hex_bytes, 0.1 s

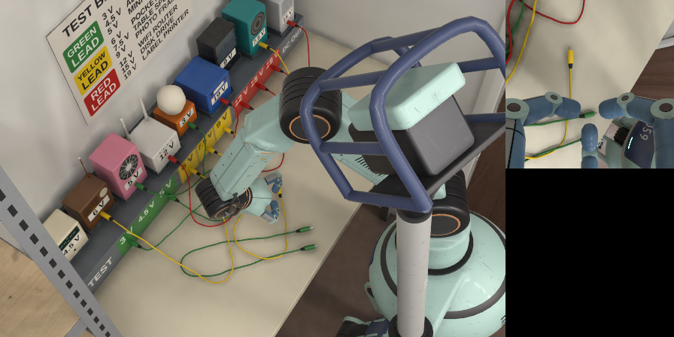R -52 1417 813, 43 79 44, 90 -30 -33, 22, tips 0 -19 133, 16 10 133, -17 9 132. Base. Camera 1541, -6 84 53, 100 7 0

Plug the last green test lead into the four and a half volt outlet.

7A98548237AB7AB8BAD83800800800800800800800800800800800800
